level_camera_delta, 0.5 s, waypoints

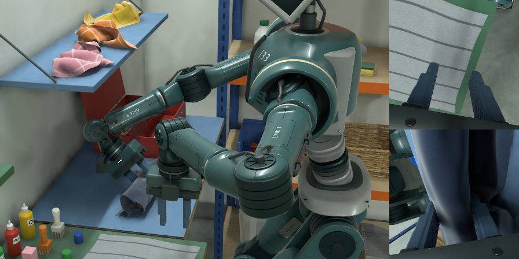R -120 763 1285, 70 70 -14, -68 72 14, 37. L -43 677 981, -1 100 0, 98 1 -18, 40. Base. Camera 799, 0 42 91, 100 0 0

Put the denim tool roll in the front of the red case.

R502498500499500496491 L500500500 B500500500
